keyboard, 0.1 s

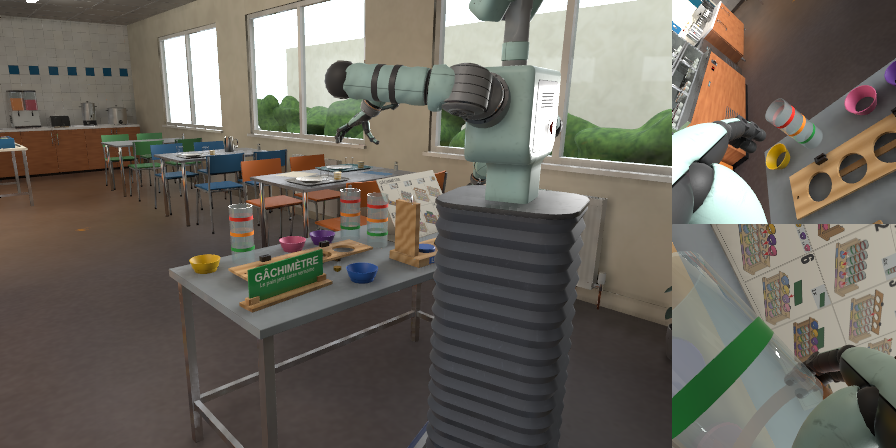R 570 445 2024, 36 92 15, -66 13 74, 81, tips 11 -7 104, 18 89 102, 3 89 104. L 69 151 1594, 0 100 0, 83 0 -56, 81, tips 12 31 88, 18 -110 89, 3 -111 91. Base. Camera 621, 0 25 97, 100 1 0

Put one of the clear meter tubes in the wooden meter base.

R> a2 r3 s1 i3 q2 l1 x13
